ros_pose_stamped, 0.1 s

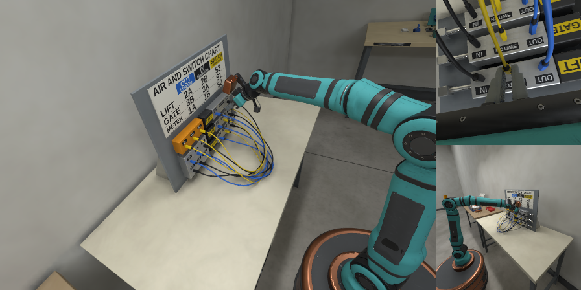R 725 -420 225, 74 -13 -66, 17 99 0, 12. Camera 409 413 756, 34 -68 -65, -93 -34 -13
pose: {position: {x: 0.7254, y: -0.4199, z: 0.2254}, orientation: {x: 0.077, y: 0.907, z: -0.036, w: 0.413}}
gripper: {position: 0.0115}

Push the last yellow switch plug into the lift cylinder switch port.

pose: {position: {x: 0.7276, y: -0.4201, z: 0.2248}, orientation: {x: 0.078, y: 0.907, z: -0.036, w: 0.413}}
gripper: {position: 0.0000}
